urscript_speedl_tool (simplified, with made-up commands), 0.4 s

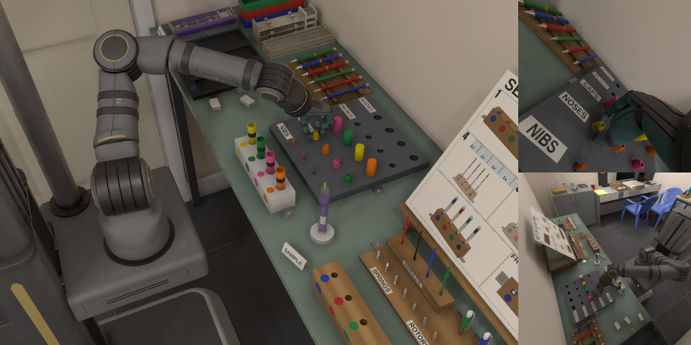R 96 858 942, 0 100 0, 92 0 39, 12, tips 13 22 105, 13 57 106, 5 37 62. Base. Camera 872, -3 72 69, 100 4 0

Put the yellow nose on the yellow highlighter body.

speedl(in_tool([0.000, 0.000, 0.000, 0.00, 0.00, 0.00]), a=5)
rq_move(255)
set_thumb([0.000, 0.021, 0.000])
set_index([0.001, -0.023, 0.000])
set_middle([0.000, 0.000, 0.000])
set_base([0.000, 0.000, 0.000])
